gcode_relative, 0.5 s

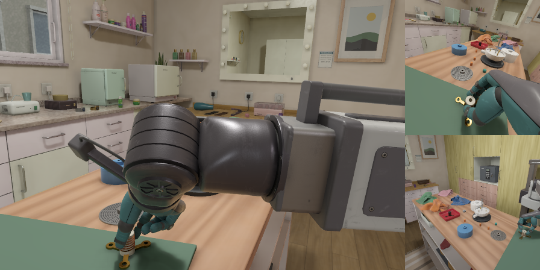R 620 126 40, 43 8 -90, 19 -98 0, 17, tips 15 30 122, 23 63 123, 6 62 123, -8 31 78, -18 32 70. Base. Camera 368 434 284, 39 -90 -22, -92 -40 3

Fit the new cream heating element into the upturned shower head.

G91 G1 X0.8 Y-4.6 Z14.2 A0.0 B0.0 C0.0 S0.5
M100 (thumb) 0.5 6.5 -2.0
M100 (index) -0.4 -2.5 -0.5
M100 (middle) 0.0 -3.2 -1.4
M100 (ring) 0.1 -0.9 -4.3
M100 (little) 1.6 -1.1 -6.2
